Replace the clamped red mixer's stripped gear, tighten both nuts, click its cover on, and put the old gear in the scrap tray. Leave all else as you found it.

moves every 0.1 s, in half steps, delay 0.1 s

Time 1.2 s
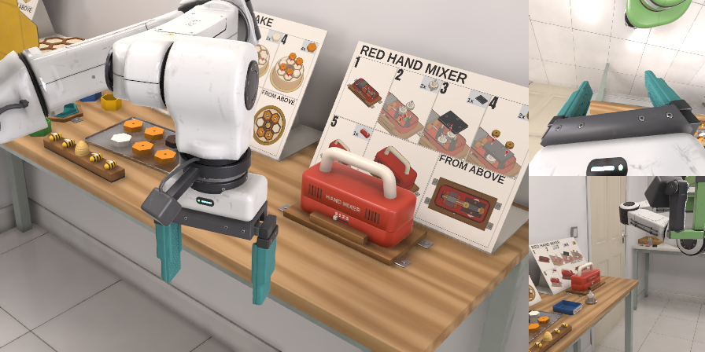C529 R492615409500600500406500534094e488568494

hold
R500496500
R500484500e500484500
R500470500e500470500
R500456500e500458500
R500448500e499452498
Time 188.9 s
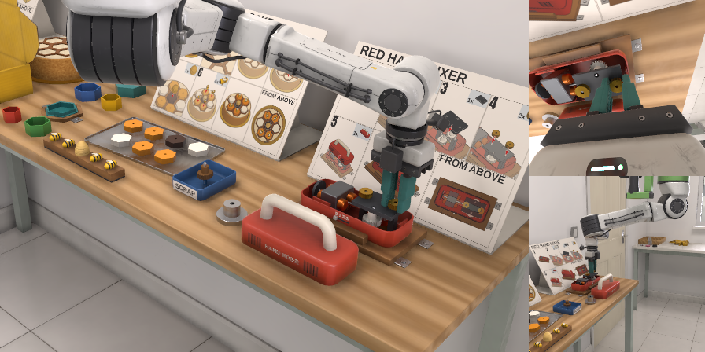C529 R564659526500600500559500419022e482580541

R499500498500610500500
R500500500500612500500
R500500500500612500500
R498500501500610500500
R498500501500610500500
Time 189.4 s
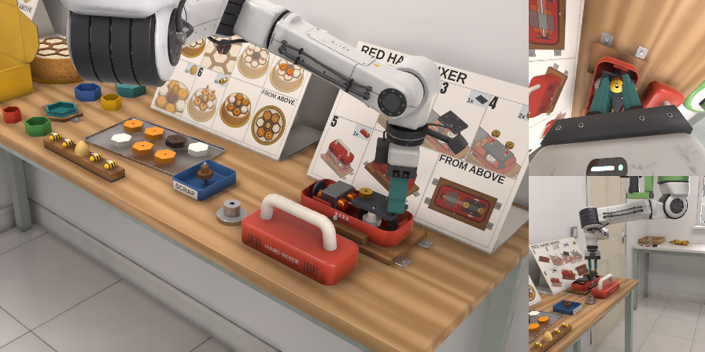C529 R564659526500600500462500407022e484572542

R498500501500610500500
R498500501500610500500
R500500503500612500500
R500500503500612500500e503486500
R500500503500610500500
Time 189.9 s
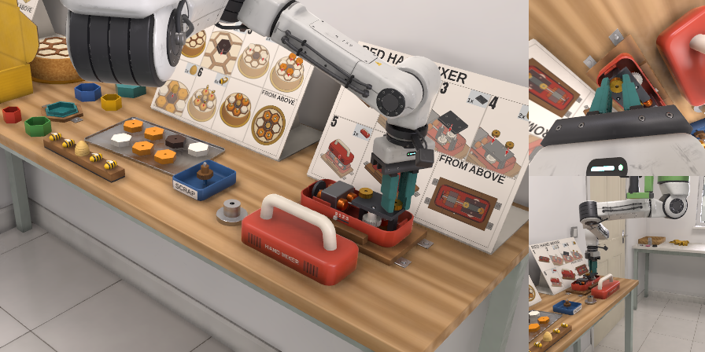C529 R564659525500600500401500484022e486567542

R500500503500610500500
R501500502499612498500
R501500502499612498500
R502500503502610499500
R502500503502610499500
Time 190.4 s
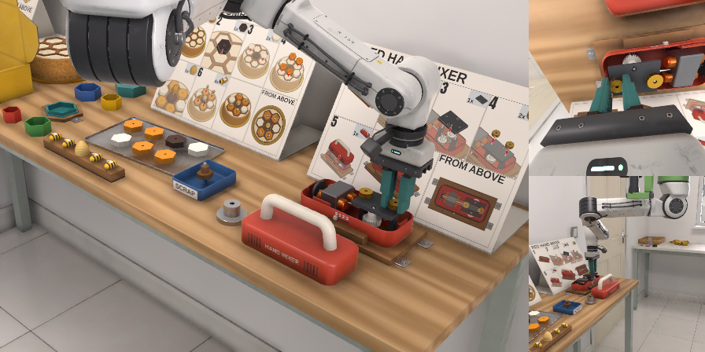C529 R564659526499600500435500576022e488562542

R502500503500610497500
R501500502500604497510
R503500500502566499500
R503500500500524500500
hold
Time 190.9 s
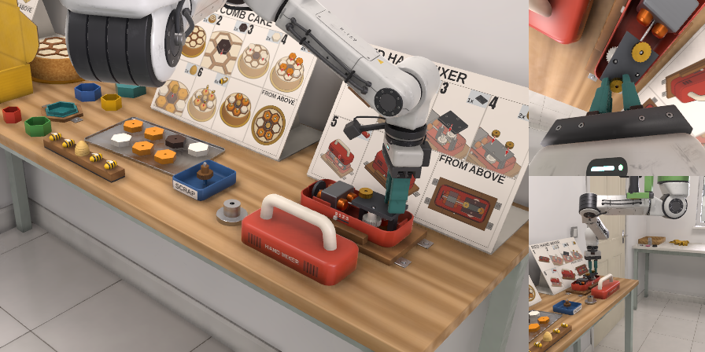C529 R564659526499600500499500600022e490559541

hold
hold
R500498500
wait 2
R500498500500456500500
R500500500500410500500
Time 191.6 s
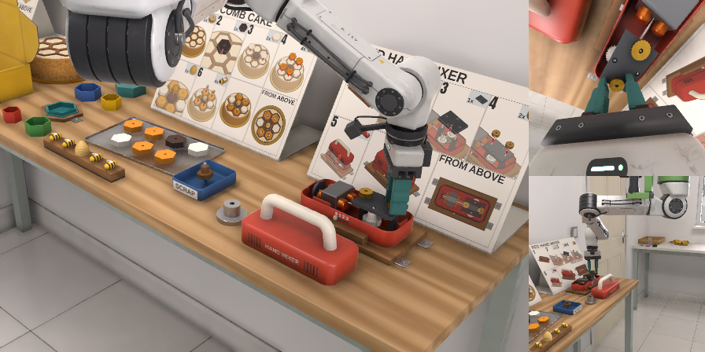C529 R564659526500600500499500600032e490559541

R500500500500390500500e487520503
R500500500500390500500
R500500500500390500500
R499500498500390500500
R499498498500388500500
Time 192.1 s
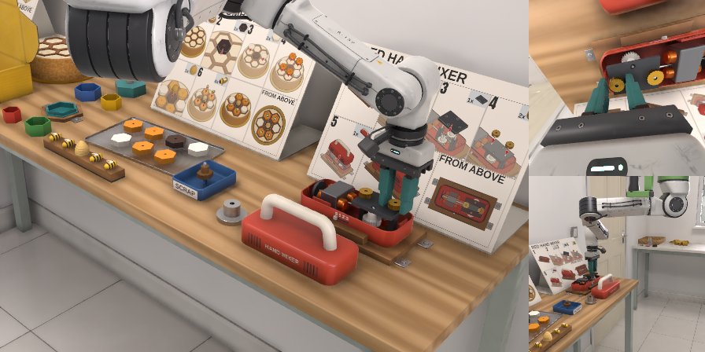C529 R564659526500600500414500551032e487564542

R500498500500388500500
R500500500500390500500
R500500500500390500500
R500500500500388500500
R500500500500388500500
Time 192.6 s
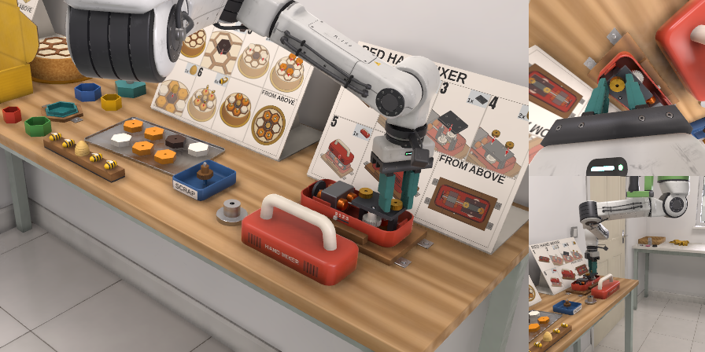C529 R564659526500600500412500453032e485569542

R500500500500390500500
R500498500500390500500
R499500498500390500500
R499500498500390500500
R499500498500388500500
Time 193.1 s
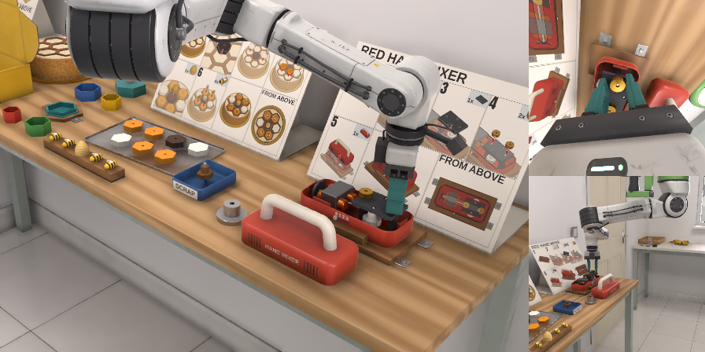C529 R564659526500600500494500400032e483575541

R500498500500388500500e490534497
R502498499500390500500
R500500500500390500500
R500498500500390500500
R500500500500388500500
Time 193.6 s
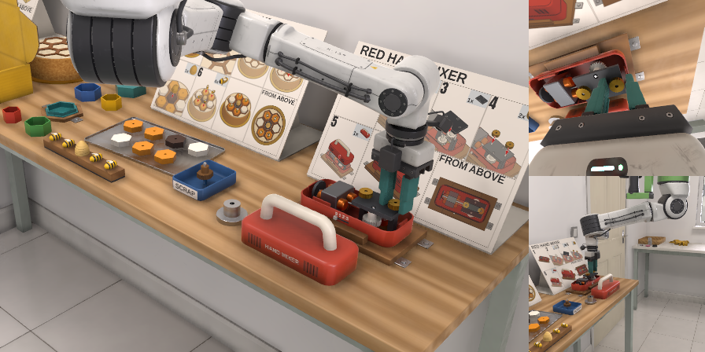C529 R564659526500600500582500443032e481583540

R500500500500388500500
R500500500500390500500
R499500498500390500500
R500500500500396500500
R500500500498434501500
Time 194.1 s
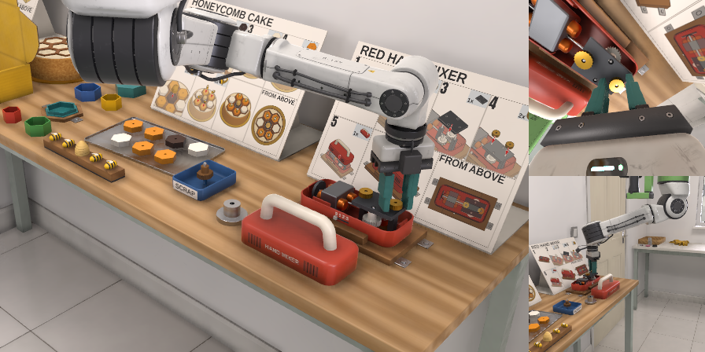C529 R564658526501600500592499540032e479592538

hold
R500500500500496500500
R499500498501500502468
hold
hold
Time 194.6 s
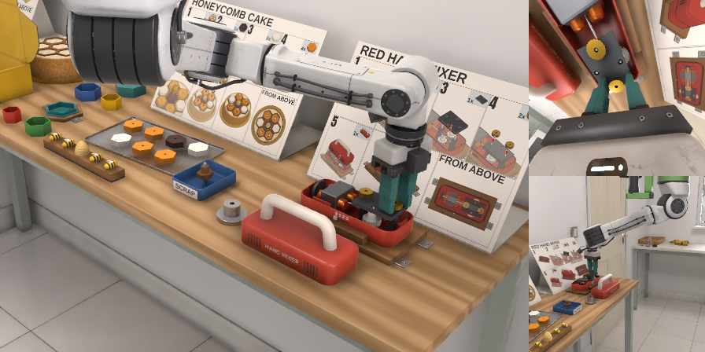C529 R564659526500600500582500557032e479592538

hold
hold
hold
hold
hold
R500500500500546497500
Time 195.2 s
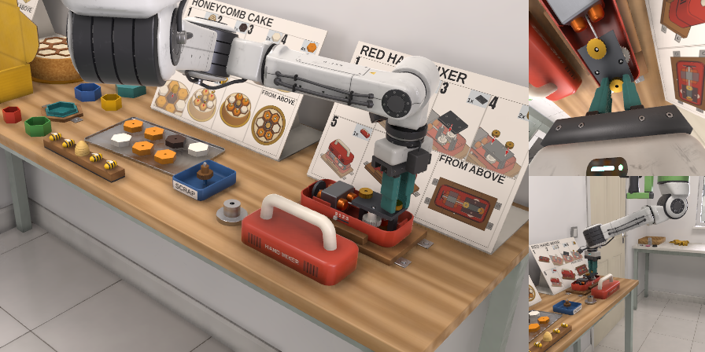C529 R564659526499600500582501557024e479592538

R500500500500590497500
R500500500500608500500
R500500500500610500500
R500500500500612500500
R500500500500612500500
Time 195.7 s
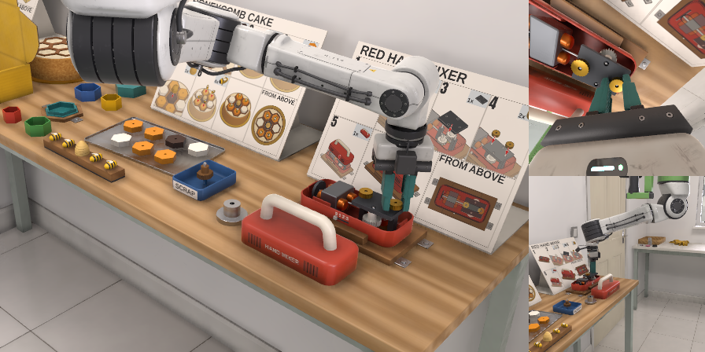C529 R564659526500600500598500478023e481584540

R500500500500610500500
R500498500502610499500
R500500500502612499500
R500500500500612500500e505476504
R500500500500610500500
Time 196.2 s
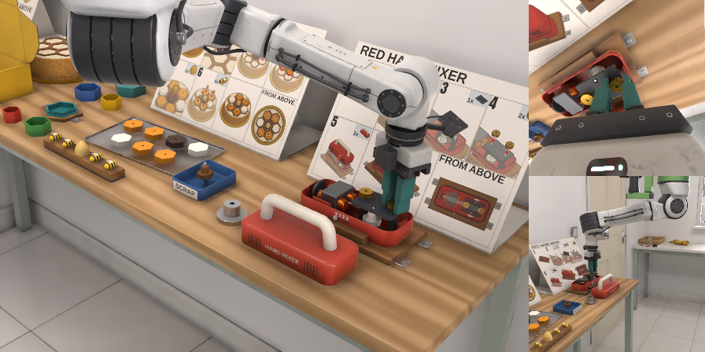C529 R564659526500600500532500405023e483576542

R500498500500610500500
R500498500500612500500
R500500500500612500500
R500498500500610500500
R500498500500610500500
